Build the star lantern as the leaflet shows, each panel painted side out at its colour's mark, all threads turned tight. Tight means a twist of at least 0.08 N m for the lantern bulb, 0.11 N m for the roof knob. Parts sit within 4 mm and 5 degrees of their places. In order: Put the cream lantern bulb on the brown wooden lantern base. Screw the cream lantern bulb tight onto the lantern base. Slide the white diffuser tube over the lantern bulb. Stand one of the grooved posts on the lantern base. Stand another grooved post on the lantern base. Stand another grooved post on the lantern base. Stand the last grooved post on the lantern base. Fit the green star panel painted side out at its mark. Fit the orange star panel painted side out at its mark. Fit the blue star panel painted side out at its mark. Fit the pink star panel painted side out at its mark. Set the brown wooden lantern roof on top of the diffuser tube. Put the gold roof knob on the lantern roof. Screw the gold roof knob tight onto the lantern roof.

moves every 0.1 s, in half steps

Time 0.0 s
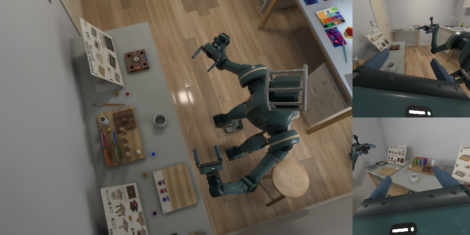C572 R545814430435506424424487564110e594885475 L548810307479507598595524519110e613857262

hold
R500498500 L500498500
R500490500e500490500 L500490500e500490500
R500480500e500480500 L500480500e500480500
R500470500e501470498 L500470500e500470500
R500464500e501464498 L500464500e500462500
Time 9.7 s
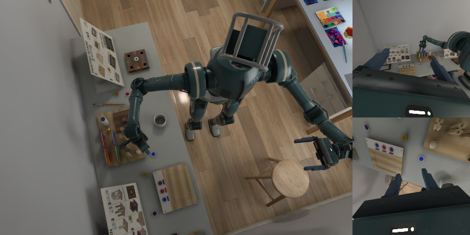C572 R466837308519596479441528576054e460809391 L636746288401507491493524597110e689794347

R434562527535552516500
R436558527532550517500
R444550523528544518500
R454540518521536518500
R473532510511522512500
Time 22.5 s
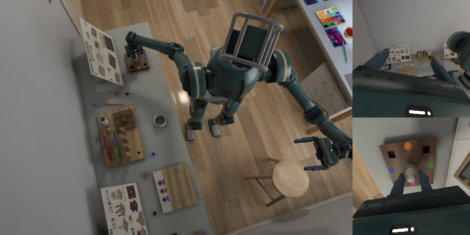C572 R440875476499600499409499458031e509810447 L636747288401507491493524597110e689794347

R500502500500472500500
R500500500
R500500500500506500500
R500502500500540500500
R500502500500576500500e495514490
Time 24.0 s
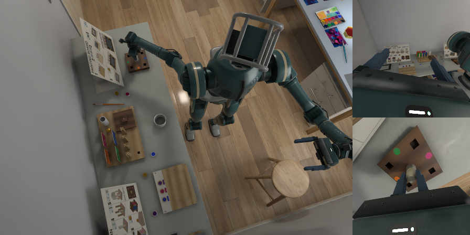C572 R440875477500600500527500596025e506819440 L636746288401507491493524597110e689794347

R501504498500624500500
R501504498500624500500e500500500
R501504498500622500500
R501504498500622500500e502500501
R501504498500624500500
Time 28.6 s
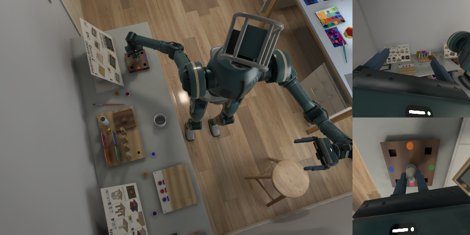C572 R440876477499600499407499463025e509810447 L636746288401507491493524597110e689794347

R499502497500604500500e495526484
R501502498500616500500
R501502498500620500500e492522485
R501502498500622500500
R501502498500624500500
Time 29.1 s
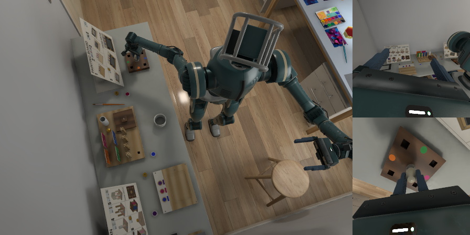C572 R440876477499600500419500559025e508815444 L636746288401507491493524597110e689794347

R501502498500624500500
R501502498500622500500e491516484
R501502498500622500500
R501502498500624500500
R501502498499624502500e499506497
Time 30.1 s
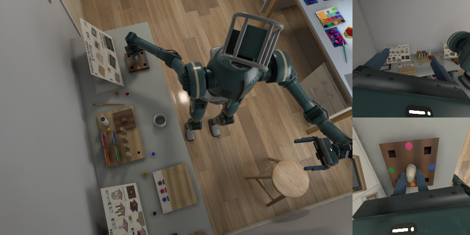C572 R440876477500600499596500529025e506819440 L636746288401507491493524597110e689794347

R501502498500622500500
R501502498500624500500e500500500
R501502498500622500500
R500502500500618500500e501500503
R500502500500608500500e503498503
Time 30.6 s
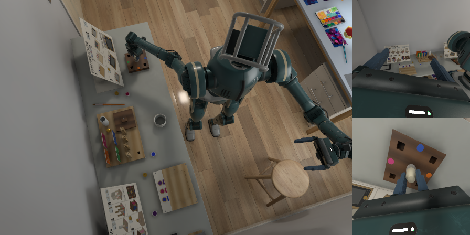C572 R440876477500600499570499428025e506819440 L636747288401507491493524597110e689794347

R500502500500588500500
R501502498500566500511
R501502498500538500500
R500502500500514500500
hold
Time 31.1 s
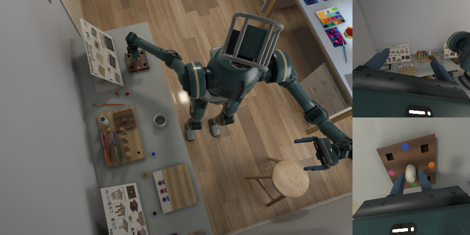C572 R440877476500600499527499404036e506820439 L636747288401507491493524597110e689794347

R499500502500492500500
R500498500500450500500
R500498500500404500500
R500498500500380500500
R500498500500376500500
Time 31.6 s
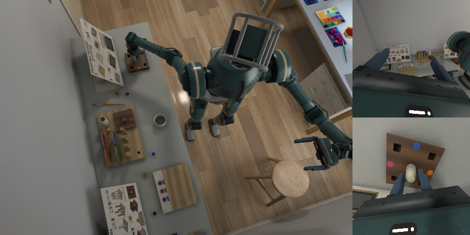C572 R440876476500600499574499433036e507816442 L636747288401507491493524597110e689794347

R500498500500376500500e508484515
R500498500499374502500
R500500500500374500500
R499500502500376500500e503482511
R500500500500376500500
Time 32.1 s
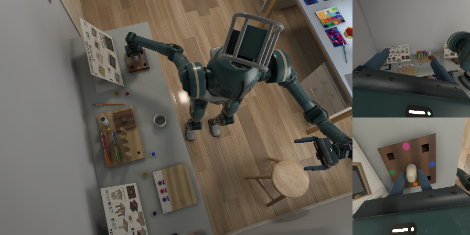C572 R440876476500600499593500537036e509811446 L636746288401507491493524597110e689794347

R500500500500374500500e502488507
R500500500500376500500e500498500
R500500500500376500500
R500500500500376500500e500502500
R499498502500376500500e501504498
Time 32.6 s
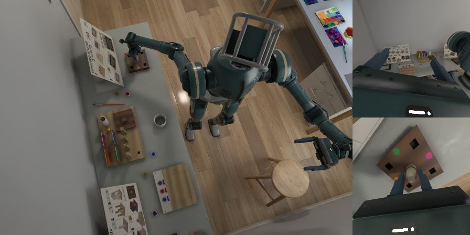C572 R441876477500600500507500600036e509810447 L636747288401507491493524597110e689794347

R499502497498374499500e499504497
R500500500500374500500e500500500
R500500500500376500500e501498503
R500500500500376500500e500502500
R500500500500376500500
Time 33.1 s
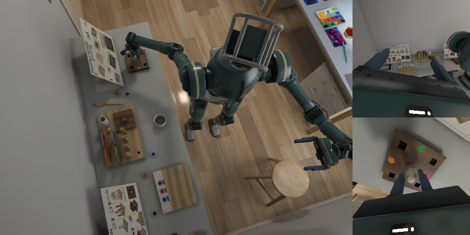C572 R440876477500600500413500549036e509810447 L636747288401507491493524597110e689794347

R500500500500374500500e500500500
R499500502500378500500e501502496
R501502498500386500483
R500498500500426500500
hold
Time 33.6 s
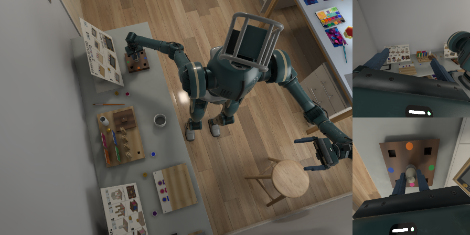C572 R441876476499600499411499455026e510809448 L636746288401507491493524597110e689794347

R498500499500496500500
hold
hold
R498502499500538500500e498510493
R500504500500578500500
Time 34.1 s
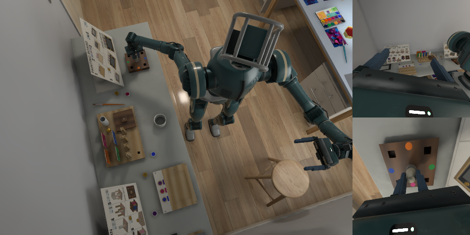C572 R440876476499600500408499462025e509809448 L636747288401507491493524597110e689794347

R500504500500606500500e496518488
R500506500500616500500
R500506500500624500500e497522484
R500506500500626500500
R500506500500626500500e495522484
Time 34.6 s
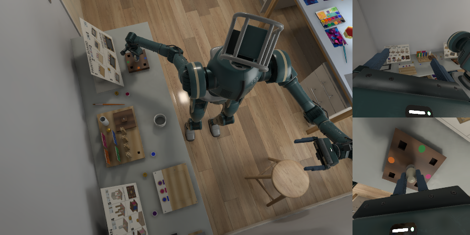C572 R440876476500600500426500567025e508813445 L636747288401507491493524597110e689794347

R500506500500624500500
R500506500500624500500e491520482
R500506500500626500500
R501506498500626500500e492522480
R501506498500626500500
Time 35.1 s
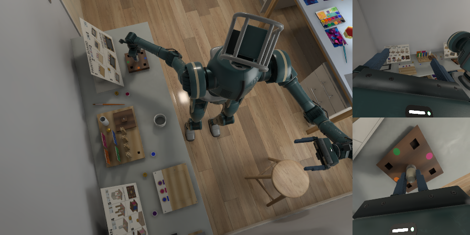C572 R440876477500600499527500596025e506818441 L636747288401507491493524597110e689794347

R501506498500624500500e497510491
R501506498500624500500e502500501
R501506498500624500500
R501506498500624500500e501502498
R501506498500624500500
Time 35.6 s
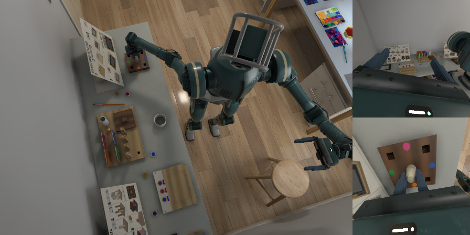C572 R440877477500600499598500519025e506819440 L636746288401507491493524597110e689794347

R501506498500624500500e501502498
R501506498500624500500e504500501
R501506498500624500500
R501506498500620500500e502502501
R501506498500612500500
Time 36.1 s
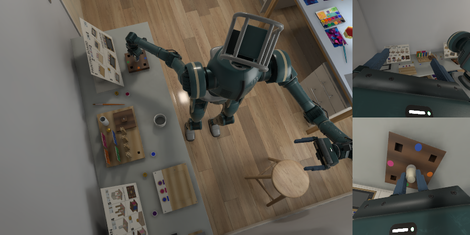C572 R440877477499600499564500423025e506819440 L636747288401507491493524597110e689794347

R501504498500592500500e500500500
R501504498498570499500
R502504501500542500500
hold
hold
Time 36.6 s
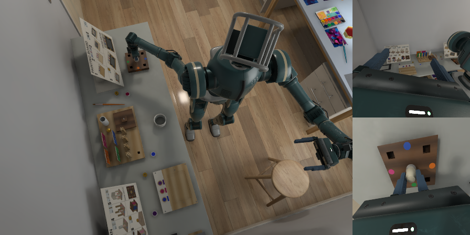C572 R440877476499600499528499404025e506819439 L636747288401507491493524597110e689794347

hold
R502504501500502500521
hold
hold
hold
hold
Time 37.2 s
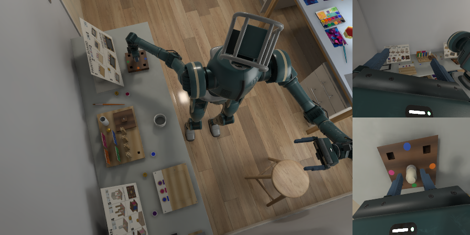C572 R440877477499600499527499404046e506820439 L636746288401507491493524597110e689794347

hold
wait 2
R500474500
R499450496500498500512
R494444479499486502500
R489456456500470506500
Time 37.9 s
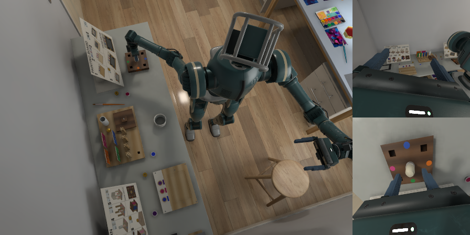C572 R440869475498600499530500405058e508818441 L636746288401507491493524597110e689794347

R483472425502448513500
R477486398503430516500
R475492384504422518500
R474492384506420519500
R472494383511420518500
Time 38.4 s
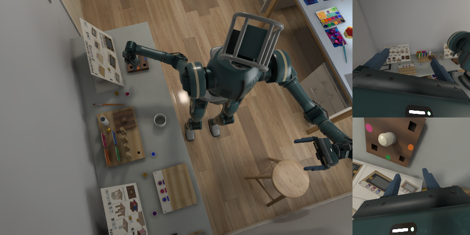C572 R434864450484599498578511438058e516824439 L636747288401507491493524597110e689794347

R472492383513422519500e511518487
R472492383515422520500e504516487
R471490385518422521500
R467490385521422520500
R462490388523424520500
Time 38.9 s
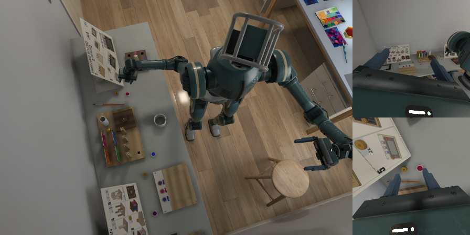C572 R427862419468595497595532507058e516826436 L636746288401507491493524597110e689794347

R452490391525426521500
R444490395528428522500
R440490396531428521500
R438490395533428522500
R437488397537430523500
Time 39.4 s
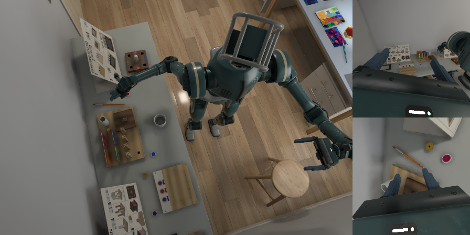C572 R413859391453588495561536571058e501823434 L636746288401507491493524597110e689794347

R437488397539432523500
R439488397539434522500
R441488398539436522500
R449490413538446519500
R460494432530458516500
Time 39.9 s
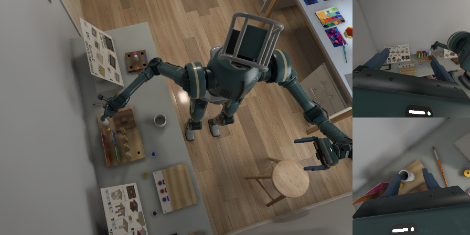C572 R398856367440580494509514599058e480815426 L636747288401507491493524597110e689794347

R473504455520474511500
R486516478509486505500
R494514492
hold
hold
R502500501
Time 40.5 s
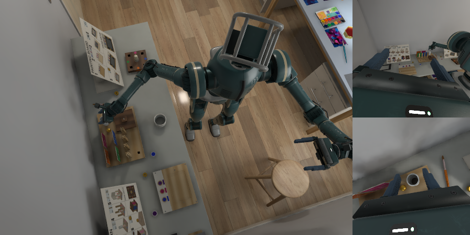C572 R393858359436577493491502600058e475813422 L636747288401507491493524597110e689794347

R500504500500500500500
R499520497502500501500
R499536497
R499548497
R500550500
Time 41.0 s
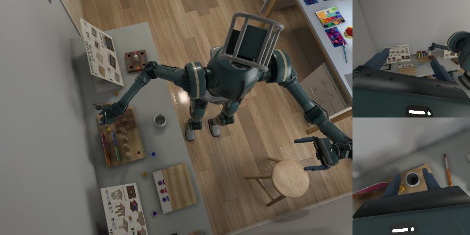C572 R393865359436577494491501600058e476815421 L636747288401507491493524597110e689794347

R500546500
R499538502
R500522500
R502508501
hold
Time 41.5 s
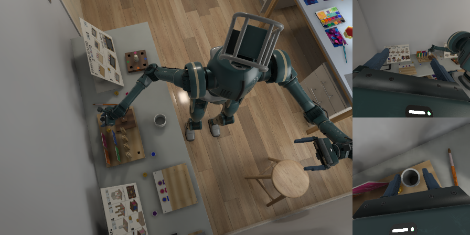C572 R393873359436577494491501600058e477818419 L636746288401507491493524597110e689794347

R500500500500500500474
hold
hold
hold
hold
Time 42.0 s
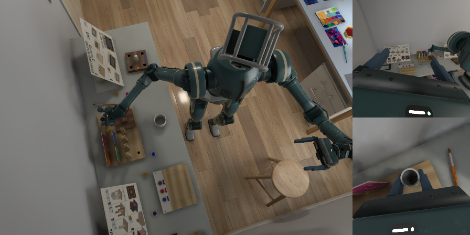C572 R393873359436577494491501600037e477818419 L636747288401507491493524597110e689794347

hold
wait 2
R507480517501504498500
R515462539501508498500
R531458571499516496500
R544464597499522496500
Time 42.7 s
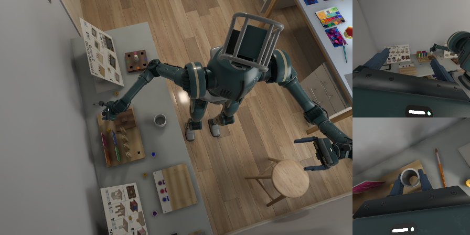C572 R398866369437578499499501600037e480816425 L636747288401507491493524597110e689794347

R556470611499524496500
R564478612499526496500
R566482611500526494500e586506552
R568484611499526496500e590506545
R566486611501526496500e599516533
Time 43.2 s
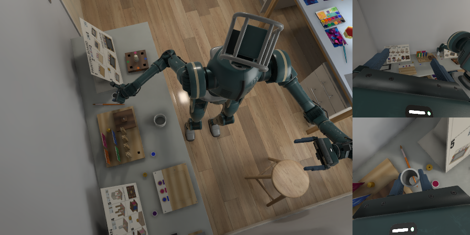C572 R414860398442580512522502598037e500815440 L636747288401507491493524597110e689794347

R565484615501528498500e597510526
R561484615501528498500e591498524
R551484618503528499500e584502513
R539486623503526499500e573500510
R534488625502526501500
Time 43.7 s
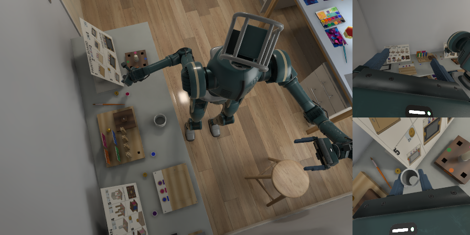C572 R428856429447581526545500589037e524816446 L636747288401507491493524597110e689794347

R529486628501526503500e551486511
R527484627503528503500e545492504
R527486627503528503500e536496499
R526484625503526503500e531492502
R525486620503524505500e523496499
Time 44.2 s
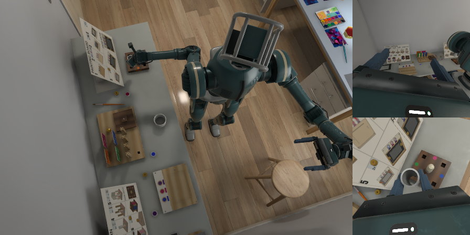C572 R435853462453579539565500576037e535814447 L636746288401507491493524597110e689794347

R524486611504522506500
R520494587505518504500
R512502559503512503500
R506514532
R504520512500504500500
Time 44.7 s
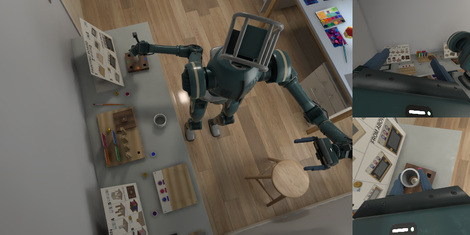C572 R438854479456577546573501568037e538812448 L636746288401507491493524597110e689794347

R502516501
hold
R498500499
hold
R500500500
R499510497
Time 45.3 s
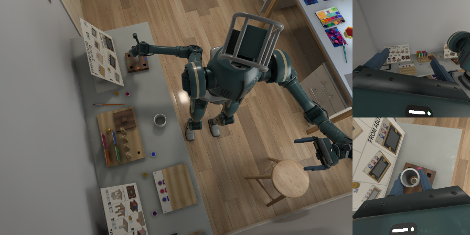C572 R438855479456577547574501568037e537813447 L636747288401507491493524597110e689794347

R497522497e497500501
R495536496502500501500e497496503
R498544499e498500499
R500548500e496502499
R501548498e495498503
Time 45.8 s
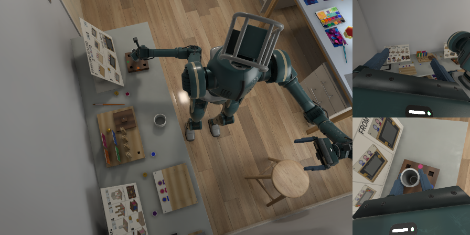C572 R438866478456577547574500568037e537813447 L636747288401507491493524597110e689794347

R500538500
R500530500
hold
R501516498
hold
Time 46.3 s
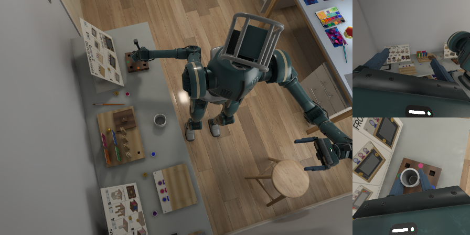C572 R438869478456576548574500568037e536814447 L636747288401507491493524597110e689794347

hold
R503508499
R503502499
R501494498
R501488498
R500488500
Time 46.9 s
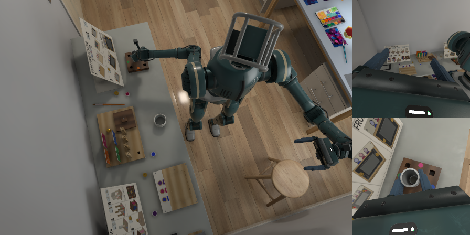C572 R438868478456577547574500568037e536813447 L636747288401507491493524597110e689794347

hold
R500498500
hold
R501500498
R503506499
R503514499
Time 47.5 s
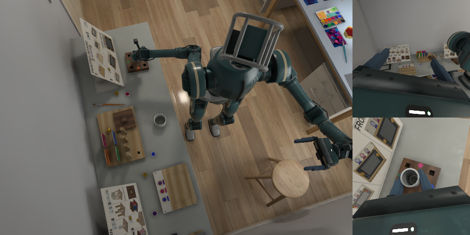C572 R438868478456577547574500568037e536813447 L636746288401507491493524597110e689794347

R502518501
R500516500e497498501
R500516500e499494504
hold
hold
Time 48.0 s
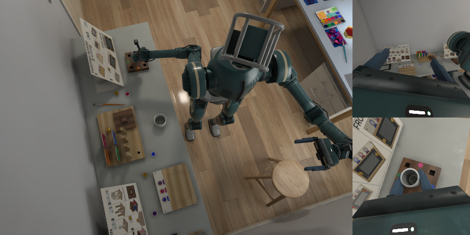C572 R438869478456576548574500568037e536812448 L636747288401507491493524597110e689794347

R500508500
R502500501498500499500e504508495
R502494501
R500488500
R500486500
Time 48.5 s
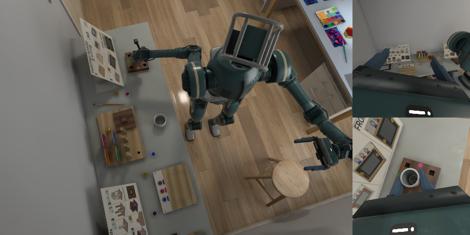C572 R438867478456576547574500568037e537813447 L636747288401507491493524597110e689794347

hold
hold
hold
R499508502
R497514501
R497520501
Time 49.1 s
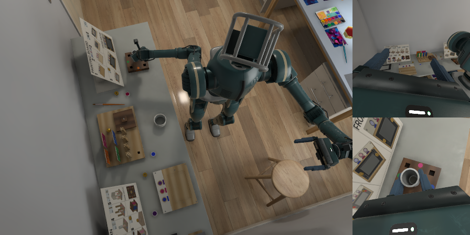C572 R438869478456576547574500568037e536813447 L636746288401507491493524597110e689794347

R498518499e496498501
R501516498500500500500e497496503
hold
hold
hold
R503510499
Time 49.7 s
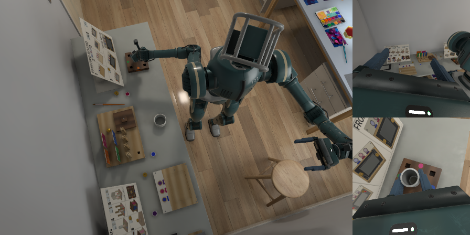C572 R437869478456576548573500568037e536812448 L636747288401507491493524597110e689794347

R504502499
R504494499
R504488501e505504497
R500488500e502506494
hold
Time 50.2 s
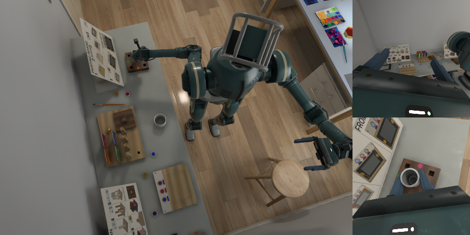C572 R438867478456576547573500568037e537813448 L636746288401507491493524597110e689794347

hold
hold
R502506501
R504512501
R504518501
